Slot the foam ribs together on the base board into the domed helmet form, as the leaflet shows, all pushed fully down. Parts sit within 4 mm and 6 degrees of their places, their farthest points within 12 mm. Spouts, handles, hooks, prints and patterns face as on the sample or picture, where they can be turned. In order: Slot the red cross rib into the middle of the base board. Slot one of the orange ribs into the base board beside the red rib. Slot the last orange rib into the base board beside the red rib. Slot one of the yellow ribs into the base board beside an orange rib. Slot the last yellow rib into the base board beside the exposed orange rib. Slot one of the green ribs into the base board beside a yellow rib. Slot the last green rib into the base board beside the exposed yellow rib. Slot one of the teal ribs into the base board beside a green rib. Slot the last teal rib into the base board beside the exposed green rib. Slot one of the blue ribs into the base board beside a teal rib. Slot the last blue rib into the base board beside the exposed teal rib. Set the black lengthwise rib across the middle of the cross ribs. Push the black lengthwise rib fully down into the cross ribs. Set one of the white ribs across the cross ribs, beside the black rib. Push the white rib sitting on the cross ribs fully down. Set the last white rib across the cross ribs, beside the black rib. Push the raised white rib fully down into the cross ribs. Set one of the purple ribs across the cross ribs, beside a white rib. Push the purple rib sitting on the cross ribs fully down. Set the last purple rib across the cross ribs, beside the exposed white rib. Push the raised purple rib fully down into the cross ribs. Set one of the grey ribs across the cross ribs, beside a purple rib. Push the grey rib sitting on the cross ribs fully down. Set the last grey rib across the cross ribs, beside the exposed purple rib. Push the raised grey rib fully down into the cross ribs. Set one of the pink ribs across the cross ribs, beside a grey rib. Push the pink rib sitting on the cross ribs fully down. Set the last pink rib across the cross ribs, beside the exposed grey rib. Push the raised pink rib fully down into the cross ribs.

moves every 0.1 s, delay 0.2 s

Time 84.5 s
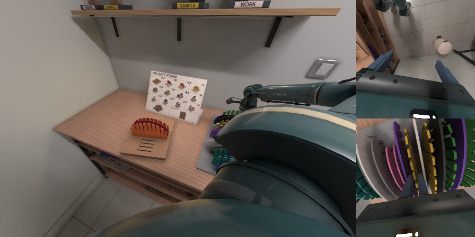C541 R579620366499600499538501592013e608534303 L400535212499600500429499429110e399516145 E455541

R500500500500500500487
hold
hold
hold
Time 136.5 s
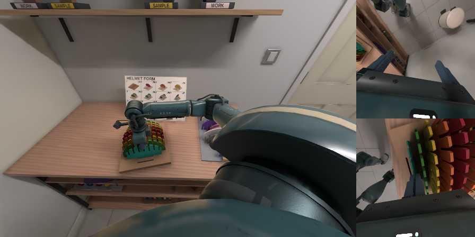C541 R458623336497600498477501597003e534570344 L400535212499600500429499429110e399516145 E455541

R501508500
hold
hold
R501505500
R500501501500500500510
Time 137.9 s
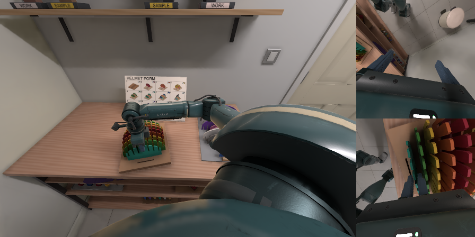C541 R457623336499600499477501597013e534571344 L400535212499600500429499429110e399516145 E455541

R500472501
R502465501
R515467503500501500500
R531478505499502500500
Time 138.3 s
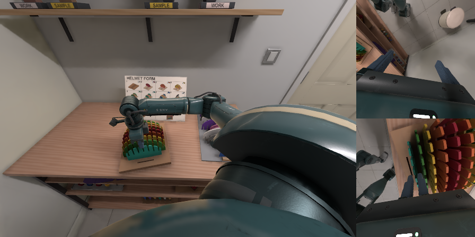C541 R458613336498600499477500597013e534567345 L400535212499600500429499429110e399516145 E455541

R544488507499503500500
R550497508500503500500
R552500508500504500500
R553500508500504499500
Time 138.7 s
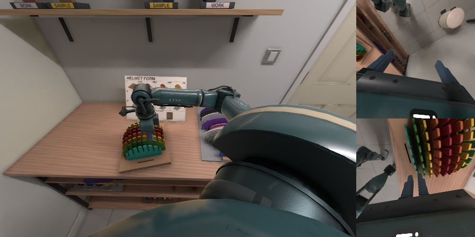C541 R475607339498600499481500598013e551562346 L400535212499600500429500429110e399516145 E455541

R554500509500504499500
R554500509500504499500
R553500509500504500500
R553500509500504500500
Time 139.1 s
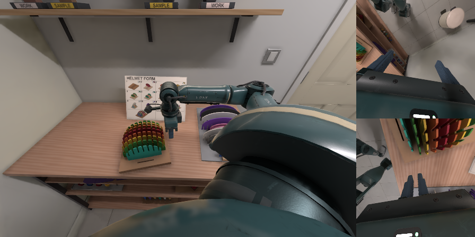C541 R497607343499600499487500599013e574554339 L400535212499600500429500429110e399516145 E455541

R553500508500504499500
R554499508499504499500
R554499509500504500500
R555499509500504500500e528467463
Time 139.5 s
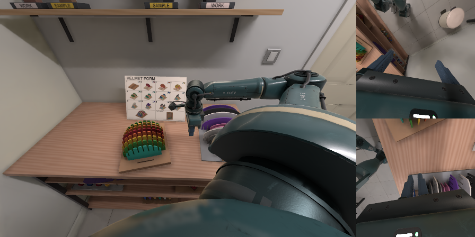C541 R520607346499600499493501600013e592539327 L400535212499600500429500429110e399516145 E455541

R553500508500504499500
R554500509500504499500
R554500508500504499500
R553500508500504500500
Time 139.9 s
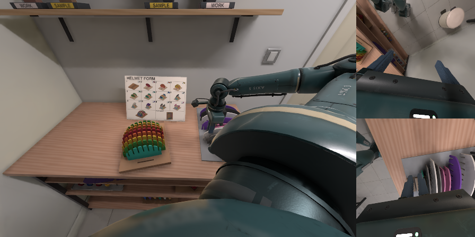C541 R543607350499600499499501600013e602526311 L400535212499600500429500429110e399516145 E455541

R551503508500503500500
R544507507500502499500
R530514504e503500493
R515519502
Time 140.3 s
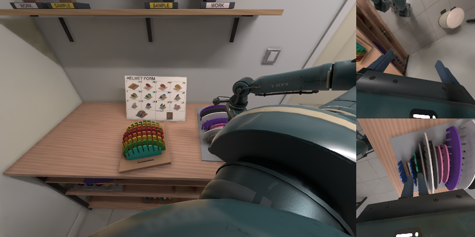C541 R565610354499600499504501600013e606519301 L400535212499600500429500429110e399516145 E455541

R505515501
R501508500
R500504500
hold
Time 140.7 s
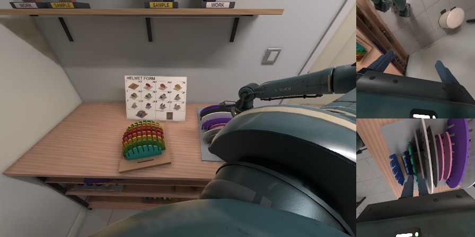C541 R568615354499600499504501600013e606520302 L400535212499600500429500429110e399516145 E455541

R500501500
hold
hold
hold
R499504499500501500500
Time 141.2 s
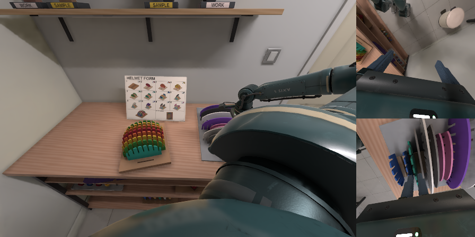C541 R568615354499600499504501600013e606520302 L400535212499600500429499429110e399516145 E455541

R500508499500501501500
R500511499
R500512499
R499513499
R500512500
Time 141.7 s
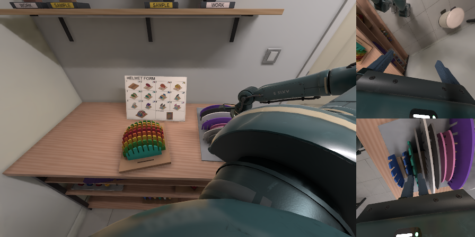C541 R567619354498600499505501600013e605521304 L400535212499600500429499429110e399516145 E455541

R501509500
R500507500
R500504500
R500502500
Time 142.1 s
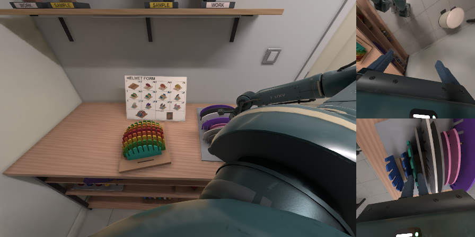C541 R567624354498600499505501600013e604523306 L400535212499600500429499429110e399516145 E455541

hold
R500500500500500500487
hold
hold
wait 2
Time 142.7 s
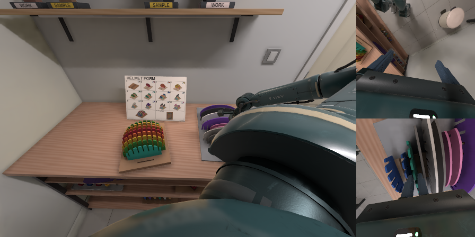C541 R567624354498600499505501600013e604523306 L400535212499600500429499429110e399516145 E455541

hold
hold
hold
hold
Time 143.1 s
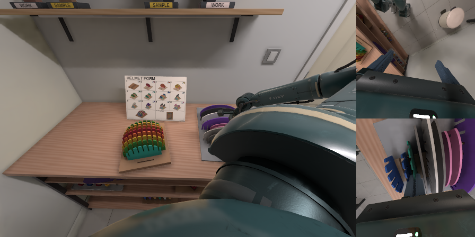C541 R567624354498600499505501600003e604523306 L400535212499600500429499429110e399516145 E455541

hold
R500493500
R499484500
R494475500
R487469501
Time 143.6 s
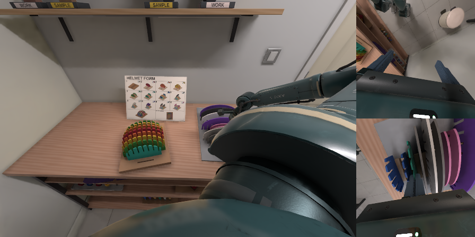C541 R567621354498600499505501600003e605522305 L400535212499600500429499429110e399516145 E455541

R477463502e502499495
R467460502e501503501
R463459502e498506508
R462460503
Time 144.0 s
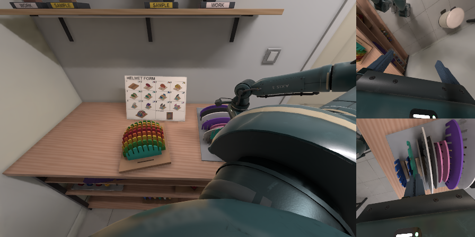C541 R558606354499600499504501600003e605521303 L400535212499600500429499429110e399516145 E455541

R459465505
R455471508
R451482513499498502500
R448491518499495502500
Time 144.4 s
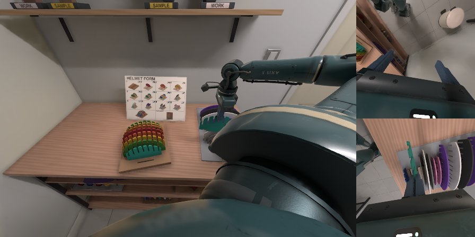C541 R541590356499600499504501600003e602526312 L400535212499600500429499429110e399516145 E455541

R448498520500494502500
R448501520500494502500
R448501520500494503500
R447501520500494503500e452532532
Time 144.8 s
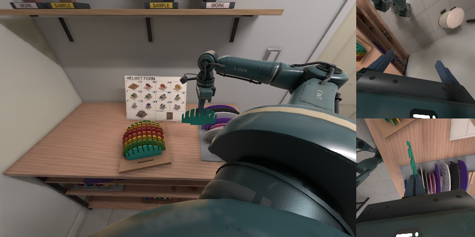C541 R519588364496600498496502600003e588542331 L400535212499600500429499429110e399516145 E455541

R446501520501494502500
R447501520501494502500
R448501520500494502500
R448502520500494502500
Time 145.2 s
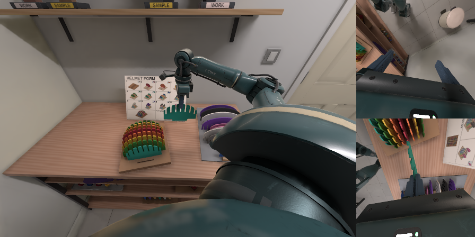C541 R497588372493600498487502599003e567554343 L400535212499600500429499429110e399516145 E455541

R448505519501494502500
R448510518501495502500
R452520513501497502500
R456529509
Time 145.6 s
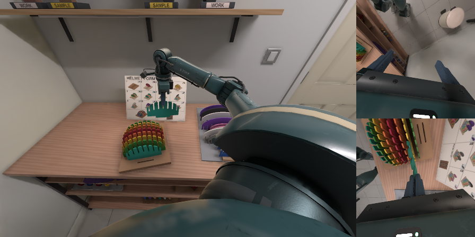C541 R474589380491600496479502598003e543557348 L400535212499600500429499429110e399516145 E455541

R459536506
R463539504
R469538502
R476535501
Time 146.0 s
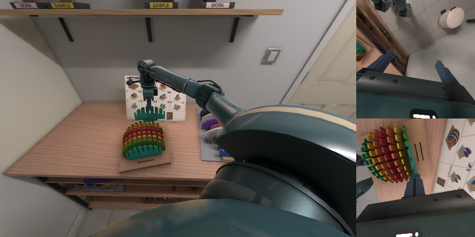C541 R456603383490599497478501598003e526561346 L400535212499600500429499429110e399516145 E455541

R485528501
R493521501
R498512501
R501506501
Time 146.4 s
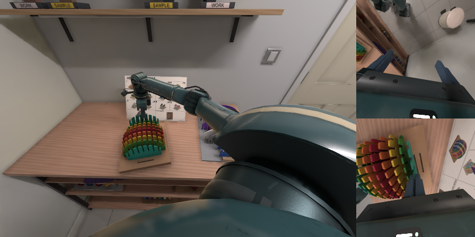C541 R449616383490599497478501598003e518564343 L400535212499600500429499429110e399516145 E455541

R501503500
hold
hold
hold
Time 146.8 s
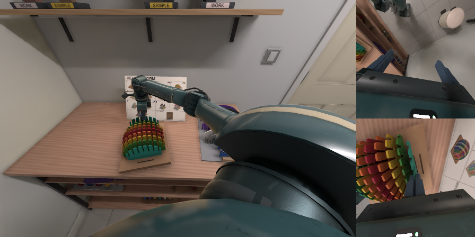C541 R449617383489599497478501598003e518565343 L400535212499600500429499429110e399516145 E455541

R498503500500499500500
R497506500
R498508499
R500507499
R501507500501500498500
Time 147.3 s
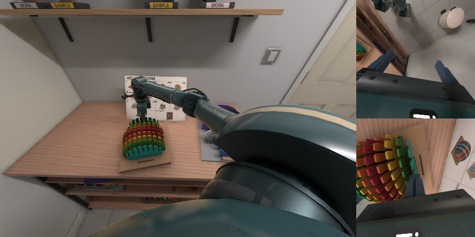C541 R448619383490599497477501597003e517565343 L400535212499600500429500429110e399516145 E455541

R501506501501500496500
R498508500501500494500
R496509499502500494500
R496511499502500495500
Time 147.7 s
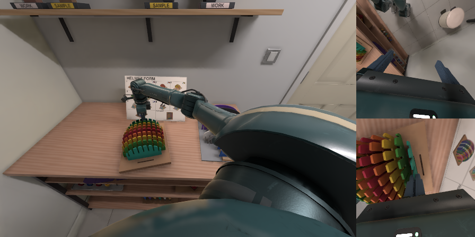C541 R447621383494600498477501597003e513565342 L400535212499600500429500429110e399516146 E455541

R498511499
R500508500500500499500
hold
hold
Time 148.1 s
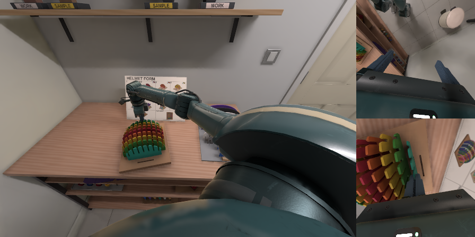C541 R446623383498600500477500597003e509565341 L400535212499600500429500429110e399516146 E455541

R500504500
R500501500500500500510
R500500500
hold
hold
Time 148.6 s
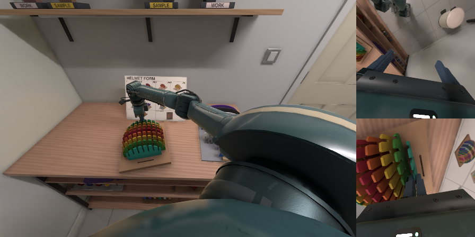C541 R446623383498600500477500597013e510565340 L400535212499600500429500429110e399516145 E455541

hold
hold
R500493501
R500484500
R499472500
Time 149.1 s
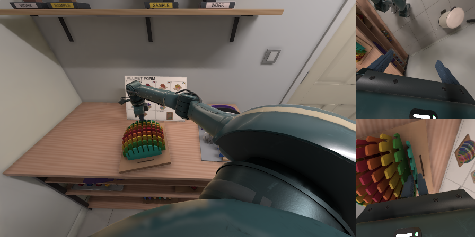C541 R446623383498600500477500597013e510564341 L400535212499600500429499429110e399516145 E455541

R502465499
R514468495500501500500
R528477489
R541489484499502500500
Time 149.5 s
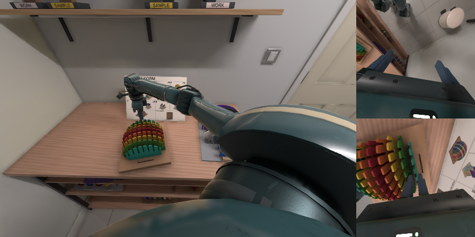C541 R447610382498600500477499597013e515560344 L400535212499600500429500429110e399516145 E455541

R548497481499503500500
R551500480499504500500
R551500480499504500500
R550501480499504499500
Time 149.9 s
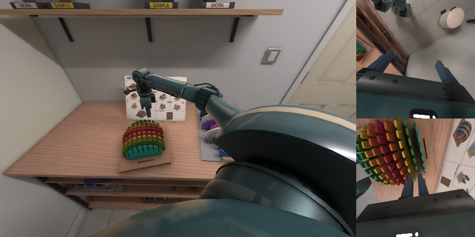C541 R465606376498600500481499598013e539563346 L400535212499600500429500429110e399516145 E455541

R550501481499503499500
R551500481499503500500
R551500480500504500500
R551500480500504500500
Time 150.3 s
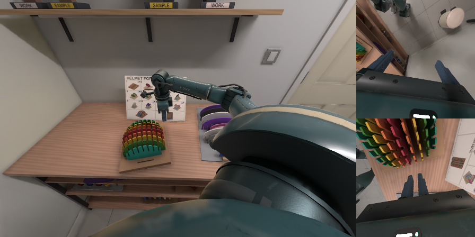C541 R486606368498600500486500599013e562560343 L400535212499600500429500429110e399516145 E455541

R551500480499503499500
R551500481499503499500
R550500481499503500500
R550499481499503500500
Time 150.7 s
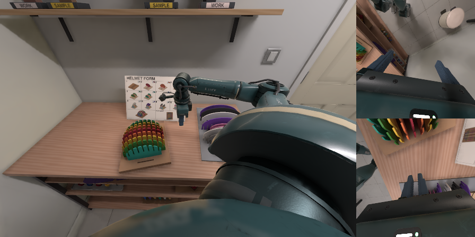C541 R508606359499600500491500600013e583548334 L400535212499600500429500429110e399516145 E455541

R550499481500503500500
R550499481500504500500
R552499481500504500500
R552499481499503499500
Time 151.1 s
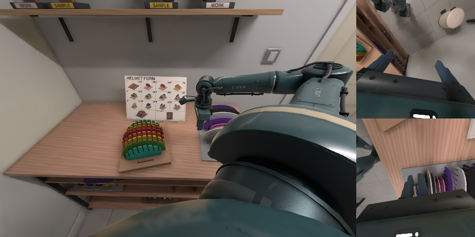C541 R530606351498600500496500600013e598528319 L400535212499600500429500429110e399516145 E455541

R551499481499503499500
R551500480500503499500
R549502481500503500500
R540511484
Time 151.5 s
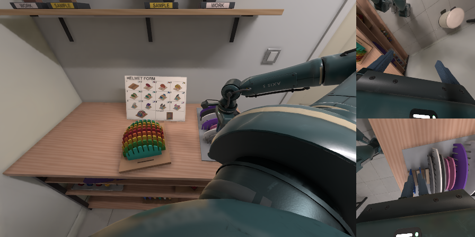C541 R551606343499600499501501600013e603512300 L400535212499600500429499429110e399516145 E455541

R530521489
R515526495500501499500
R505524498e501510512
R500517500
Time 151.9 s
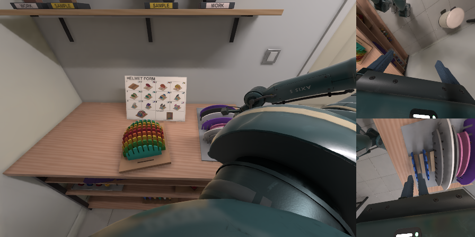C541 R566613337498600499504501600013e604508294 L400535212499600500429499429110e399516145 E455541

R500508500
R500503500
R500502500
hold
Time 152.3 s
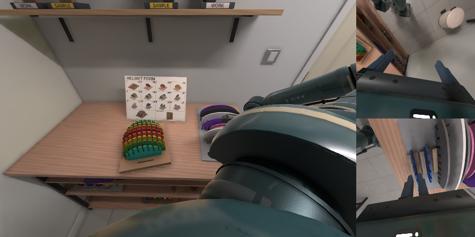C541 R567619337499600499505501600013e604511297 L400535212499600500429499429110e399516145 E455541

hold
hold
R500504500
R500508499499499501500
R500511499
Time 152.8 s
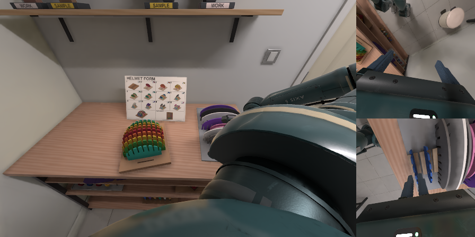C541 R567619337499600500505500600013e604512298 L400535212499600500429500429110e399516145 E455541

R500512500
R499514500
R500514500
R500511500
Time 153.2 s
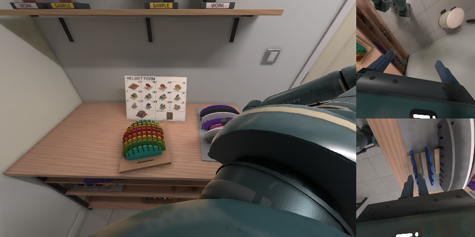C541 R567625337498600499504501600013e604514302 L400535212499600500429500429110e399516145 E455541

R500506500
R500503500
R500502500
hold
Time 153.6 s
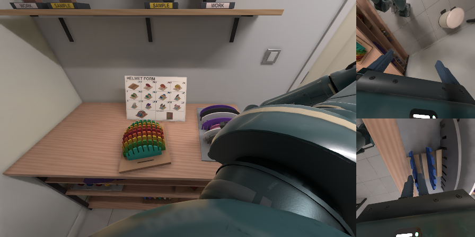C541 R567628337498600499504501600013e603516304 L400535212499600500429500429110e399516145 E455541

hold
R500500500500500500487
hold
hold
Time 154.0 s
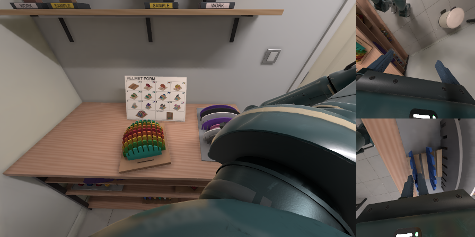C541 R567629337498600499504501600011e603516304 L400535212499600500429499429110e399516145 E455541

hold
hold
hold
R500492500
R499484500
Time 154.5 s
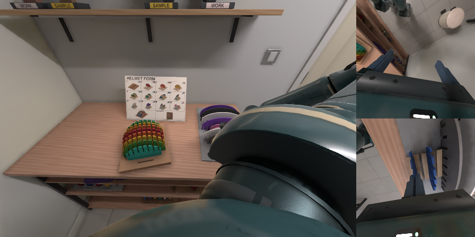C541 R567629337498600499504501600003e603516304 L400535212499600500429499429110e399516145 E455541

R494475500
R488468501
R477463502e502493487
R468461502500501500500e502498493
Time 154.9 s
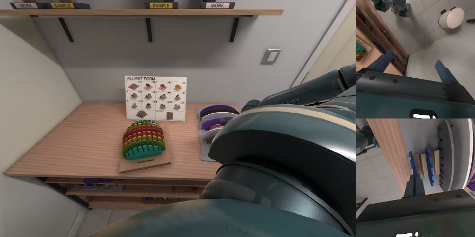C541 R564619337498600499504501600003e604511299 L400535212499600500429499429110e399516145 E455541

R463459502
R462459503
R459464507
R457470512
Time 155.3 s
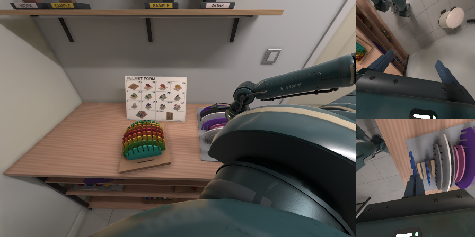C541 R548599338499600499504501600003e604511298 L400535212499600500429499429110e399516145 E455541

R454480520500498502500
R453491526500496503500
R451498530499495502500
R453501531500495502500
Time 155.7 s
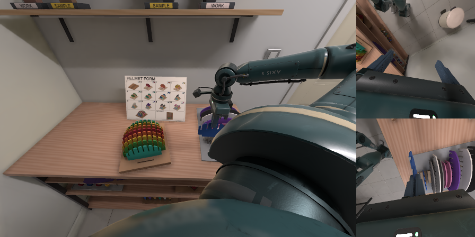C541 R531592345497600499501501600003e599521314 L400535212499600500429499429110e399516145 E455541

R453501532500495502500
R454501532500495502500
R454502531500495502500e450554532
R453502531501494502500e446538527
